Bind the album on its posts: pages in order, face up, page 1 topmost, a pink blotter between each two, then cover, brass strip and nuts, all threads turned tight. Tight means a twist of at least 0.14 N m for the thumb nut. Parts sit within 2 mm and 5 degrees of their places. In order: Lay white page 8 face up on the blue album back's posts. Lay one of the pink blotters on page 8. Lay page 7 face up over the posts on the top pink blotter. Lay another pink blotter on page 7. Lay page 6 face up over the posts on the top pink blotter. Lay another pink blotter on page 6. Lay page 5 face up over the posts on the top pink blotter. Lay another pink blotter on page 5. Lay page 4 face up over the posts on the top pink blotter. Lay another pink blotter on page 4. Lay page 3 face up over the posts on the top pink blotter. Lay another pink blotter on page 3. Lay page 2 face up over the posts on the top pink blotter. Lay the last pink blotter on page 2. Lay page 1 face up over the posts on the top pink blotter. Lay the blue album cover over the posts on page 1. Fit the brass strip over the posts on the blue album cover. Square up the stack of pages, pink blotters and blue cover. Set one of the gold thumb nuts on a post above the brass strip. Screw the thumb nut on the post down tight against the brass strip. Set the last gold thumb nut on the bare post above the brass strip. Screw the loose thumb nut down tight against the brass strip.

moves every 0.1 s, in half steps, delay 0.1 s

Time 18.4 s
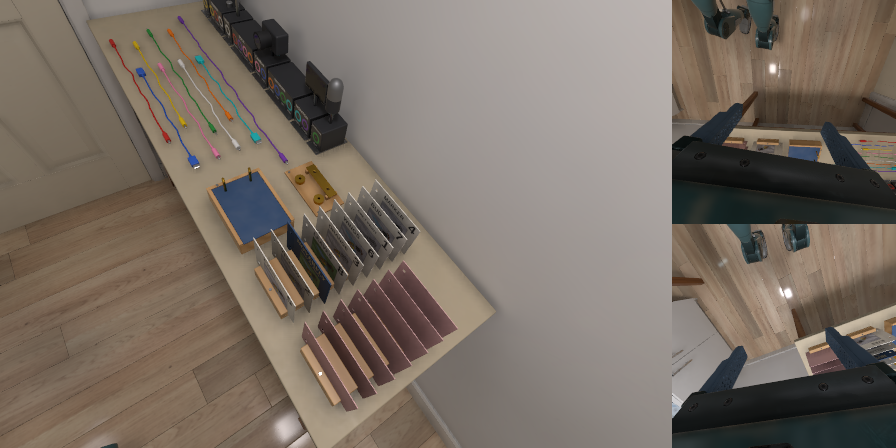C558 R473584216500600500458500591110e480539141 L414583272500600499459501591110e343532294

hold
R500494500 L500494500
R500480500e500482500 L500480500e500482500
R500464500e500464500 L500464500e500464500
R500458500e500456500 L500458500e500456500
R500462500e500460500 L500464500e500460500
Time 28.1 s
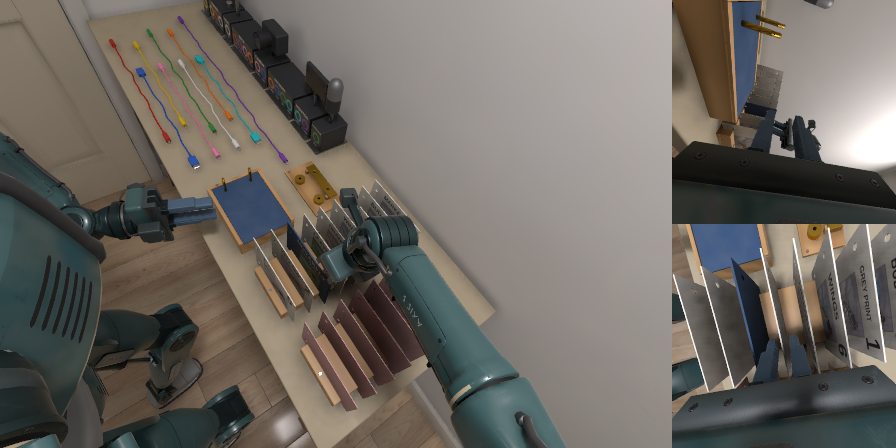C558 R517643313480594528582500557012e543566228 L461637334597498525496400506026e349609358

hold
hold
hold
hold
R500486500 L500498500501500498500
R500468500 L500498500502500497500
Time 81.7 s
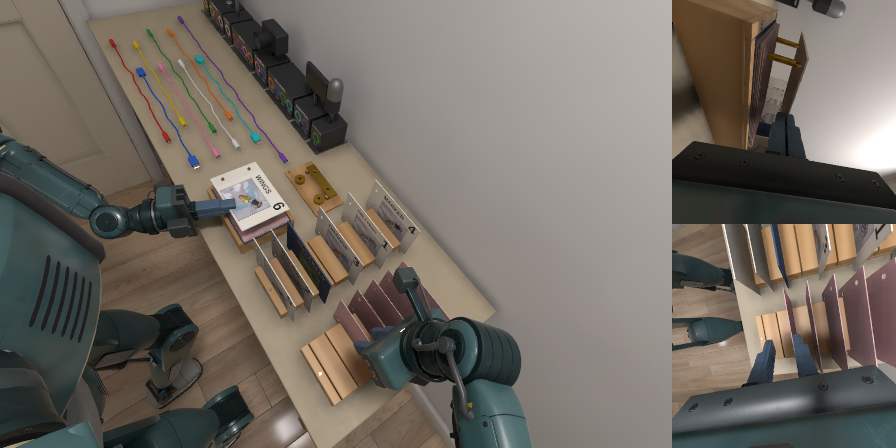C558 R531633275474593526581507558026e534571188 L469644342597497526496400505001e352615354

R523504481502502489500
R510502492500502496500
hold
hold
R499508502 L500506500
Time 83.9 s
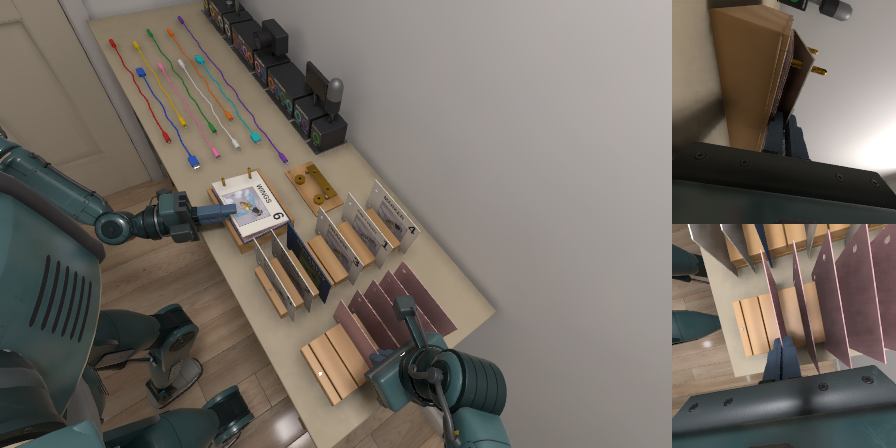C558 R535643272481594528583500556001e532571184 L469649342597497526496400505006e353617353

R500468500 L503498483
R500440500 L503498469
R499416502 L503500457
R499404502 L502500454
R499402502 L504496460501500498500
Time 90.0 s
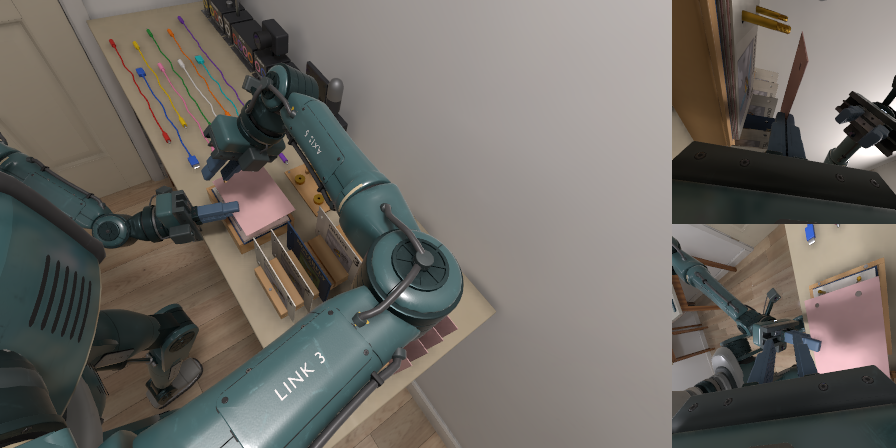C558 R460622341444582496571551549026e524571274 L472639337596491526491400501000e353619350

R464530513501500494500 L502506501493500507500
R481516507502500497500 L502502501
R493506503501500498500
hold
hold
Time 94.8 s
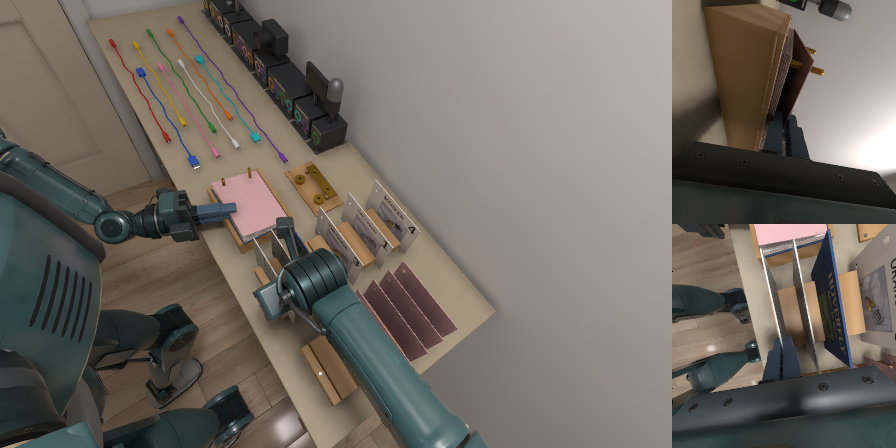C558 R495641298481594528582500557001e543575218 L469649341597497526496400506007e353618352

R500416500 L504500455
R500404500 L502500454
R499402502499500502500 L503498462504500498500
R496406507498500503500 L501490475507500493500
R493420515496500507500 L496482491511500486500
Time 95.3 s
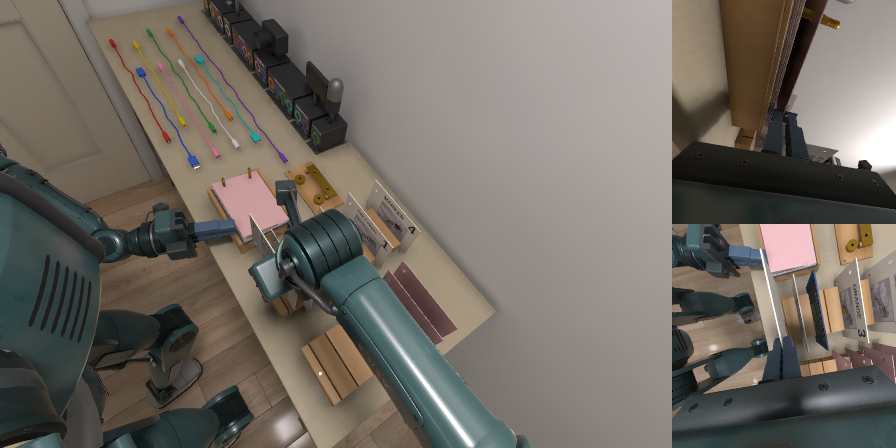C558 R495620298481594528582500557001e543565217 L470648331597496526495400505007e353622347

R488446530491500515500 L492474497515500479500
R482472545486500522500e499490563 L491468499521500473519
R478490555481500526500e498498572 L490466501522498471500
R476496558479500530500 L490466501522498471500
R475498560481500531500 L488466500522500471500
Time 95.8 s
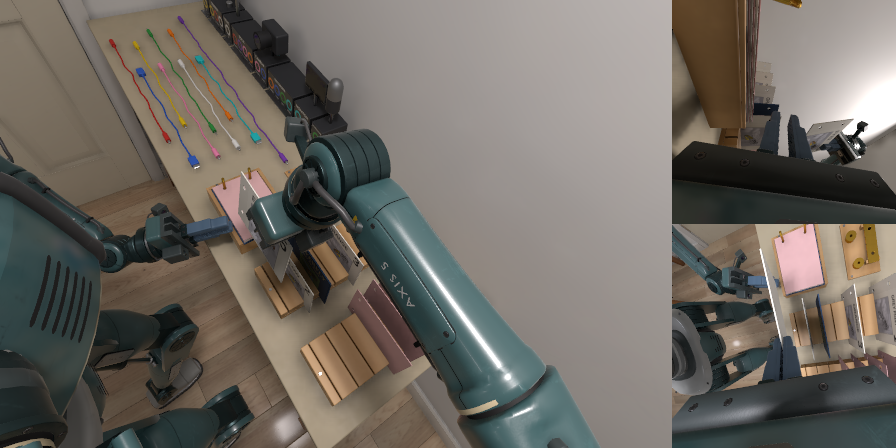C558 R490607307466592518581519556001e543560230 L468641330593473524475404488017e355624347

R474498561481500531500 L488466500522500471500
R474498561482500529500 L488468500522498471500e520502505
R475498560480500528500 L488468500522498471500
R478498555481500526500 L487468499522500471500
R479498548485502524500 L487468499521500473500
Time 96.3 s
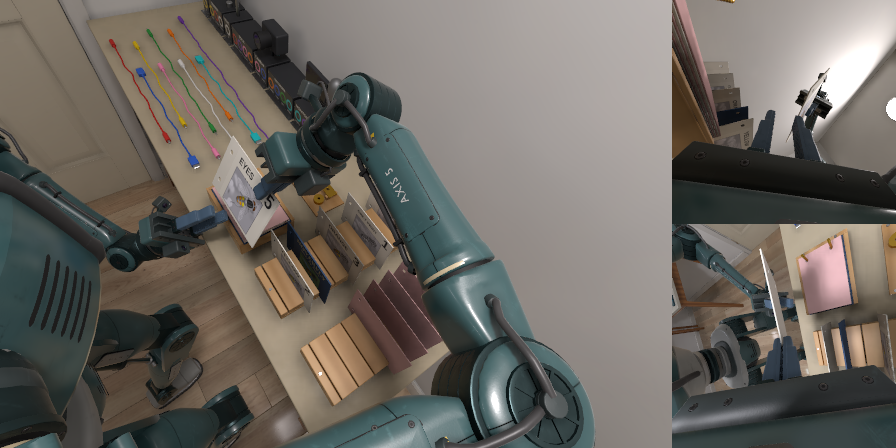C558 R483606324441581500571551549001e538566251 L465632330582445516451419468026e360625348

R486498534489502517500 L496464500517500476500
R494498517495500509500 L507462500514498481500
R499498506 L522462502509498489500
L531460503
L527470502
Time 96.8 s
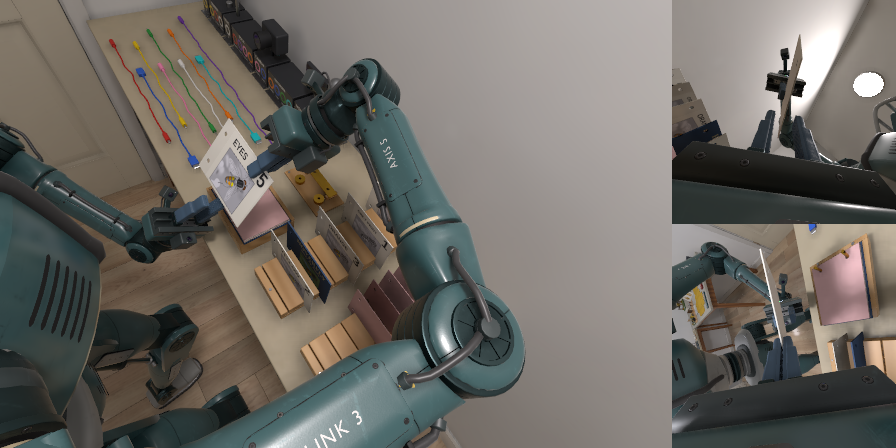C558 R480605332431572493563565543001e533569261 L465622330569428507437436456026e364626349

L518482502
L509492501
hold
hold
L500500500500500500474
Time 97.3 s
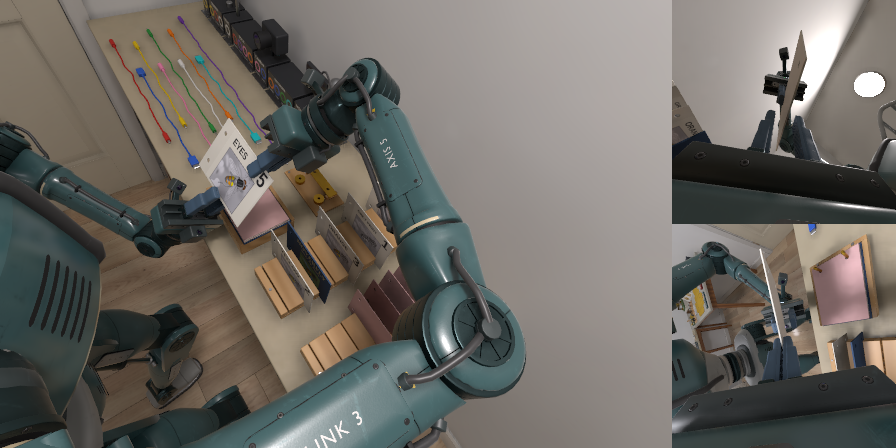C558 R480605332431572494563564544001e533569261 L469617330569428507437436456026e366627350

hold
hold
hold
hold
hold
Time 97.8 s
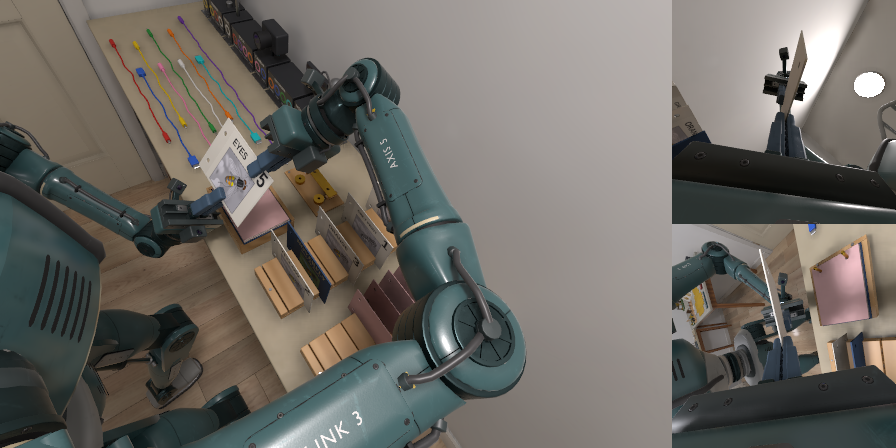C558 R480605332431572494563564544001e533569261 L469617330569428507437436456001e366627350

hold
hold
R500500500500502500525
hold
hold
hold
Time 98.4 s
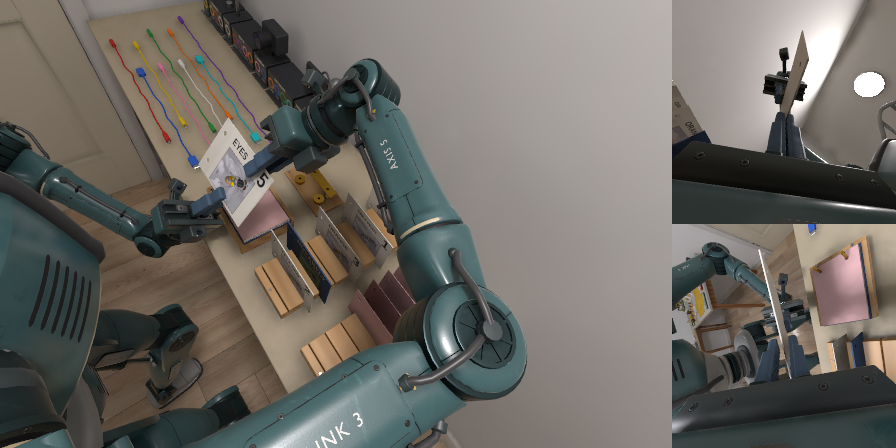C558 R480605332431572494563564544019e534569261 L469617330569428507437436456001e366627350

hold
hold
R509492501 L496504500e501498506
R527474502 L490516501498500503500
R528468503 L491524504492500509500
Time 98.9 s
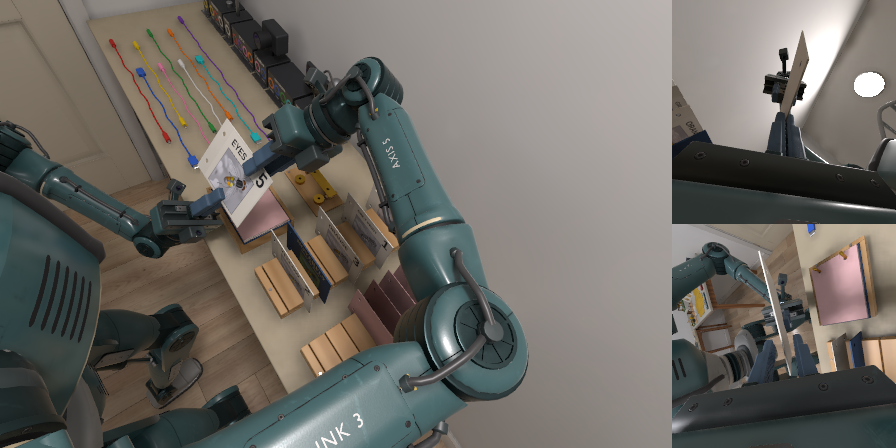C558 R481604332431572494563564543026e534569261 L469618330569428507437435456001e366626350

R518480502 L496524507486502515500
R507492500 L504522509483502520500
L508526510481500526500
R499502502 L508528510480500528500
R493506503 L507528511479502527500e482488506
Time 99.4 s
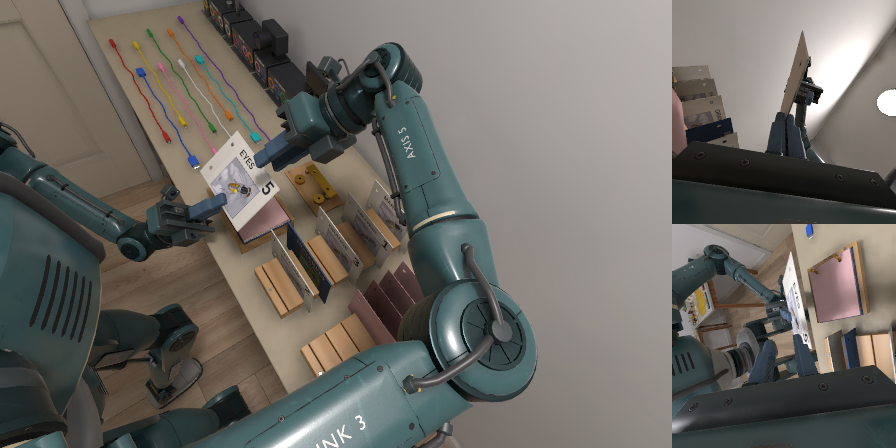C558 R485600332431572494563564543026e534567261 L469625332581444516451419468001e361625349

R479518508500498496500 L509528512480502525500e484488507
R461534514503498492500 L507528511480500525500e485488502
R445546517504498490500 L505530510479500527500
R434556523503498488500 L505530510479500527500
R430560525504498486500 L505530510479502527500
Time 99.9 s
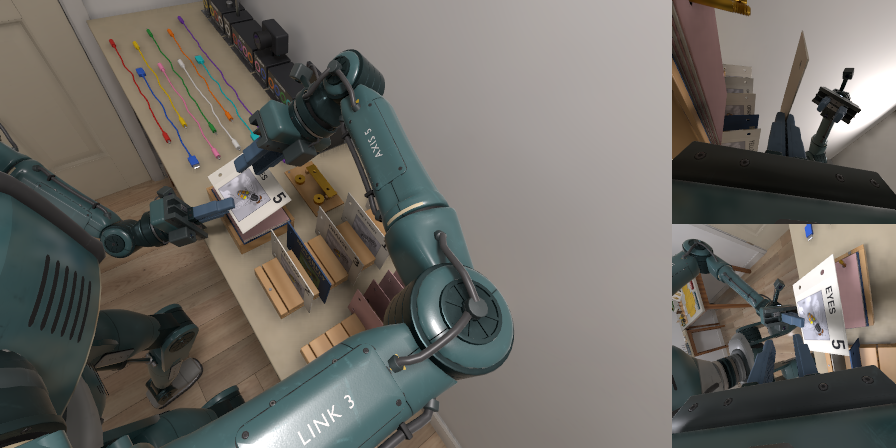C558 R475608335436576495566559546026e531568264 L471633335592470524472405486001e356622350

R430560525506498487500 L504530509479502527500
R433558525505498489500 L503526507483500524500
R434554523505498489500 L504522505486500519500
R446544519504498490500 L502516504489502514500
R466530514503500492500 L501508503
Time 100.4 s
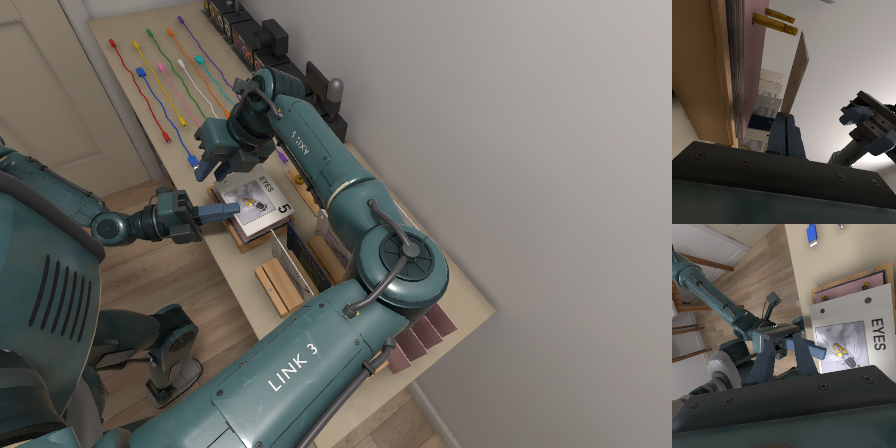C558 R456624342445583496571550549026e522573276 L472640337597495526494400504001e353619350

R483516508 L502502501498500503500
R493506503501500498500
L500500500
hold
hold
R511500490501498503500 L497500505
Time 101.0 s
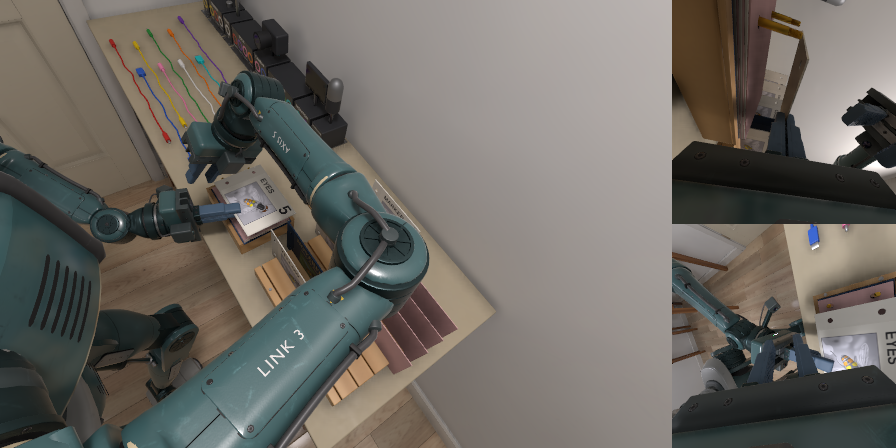C558 R453628343447585497573547550026e519574279 L472641337597498525496400506001e352619350

R524498480503496507500 L492502509
R544498464504496512500 L490502513
R559498447505494515500 L489502514
R569496437506492520500 L491504515
R572494436507490523500 L492506514
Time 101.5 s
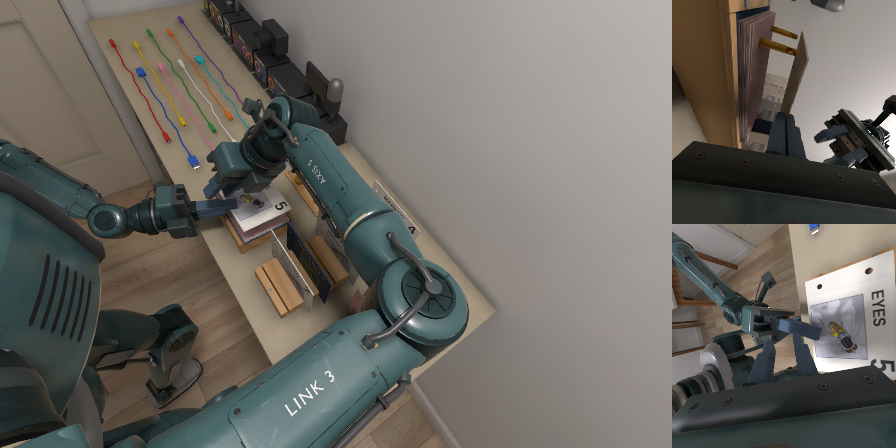C558 R464627334439580498566552555026e527576269 L470641340597498525496400506001e351616352

R575496436506490525500 L495512509
R573494435506492525500 L498514503
R575496436506494520500e527512418 L500510500
R575498436508496514500
R577500437509498505500
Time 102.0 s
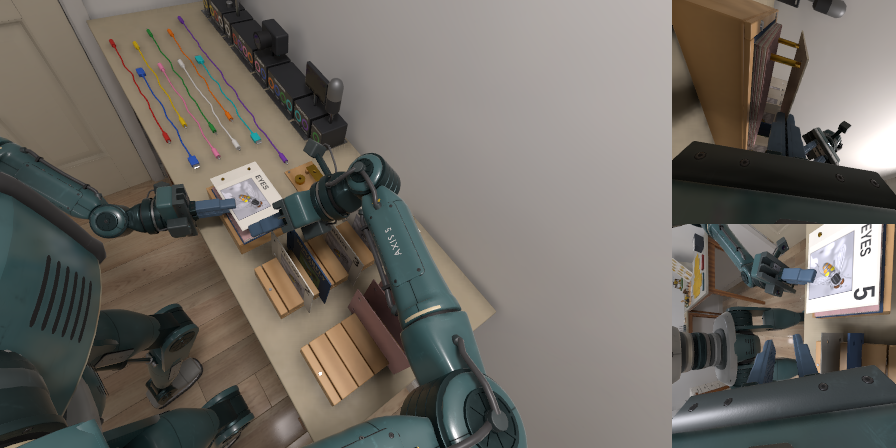C558 R485626317424565498550560563026e538583245 L469644342597498525496400506001e351616352

R578504438508500498500
R581510437507504488500
R582512440508508479500
R580514443510510473500
R575514447507512469500
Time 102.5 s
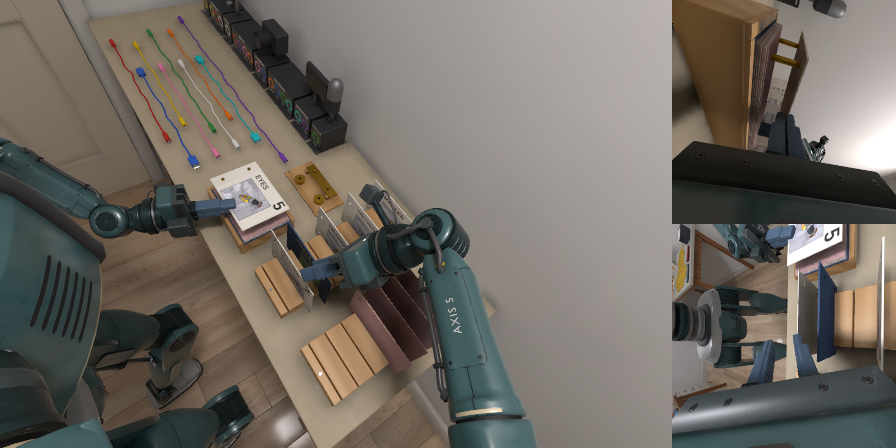C558 R507628300431572507558549566026e542581223 L469644342597498525496400506001e351616352

R574514449507512466500e496468427
R573514451508510465500
R572514453509510466500
R570514451509510466500
R573514451508510468500
